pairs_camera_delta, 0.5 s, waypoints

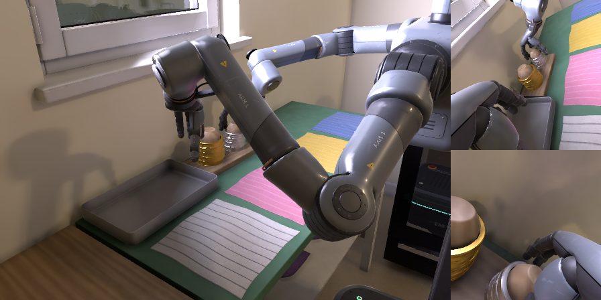R 33 -67 1247, -2 91 41, -74 -29 60, 88, tips 17 -6 123, 28 99 125, 6 99 125, -13 40 65. L -66 -14 821, 3 90 44, 5 43 -90, 96, tips 17 13 122, 29 -106 123, 6 -107 125, -18 -107 121. Base. Camera 1344, -3 -90 -43

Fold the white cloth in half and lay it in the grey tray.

R: position x=-1 y=-11 z=-5 rotation rx=-0.3 ry=+0.2 rz=-0.2 grip=+1 thumb thumb_x=+0 thumb_y=+0 thumb_z=+0 index index_x=+0 index_y=+0 index_z=+0 middle middle_x=+0 middle_y=+0 middle_z=+0 ring ring_x=+0 ring_y=+0 ring_z=+2 | L: position x=-1 y=-11 z=-5 | base forward=+0 left=+0 turn_left=+0.0
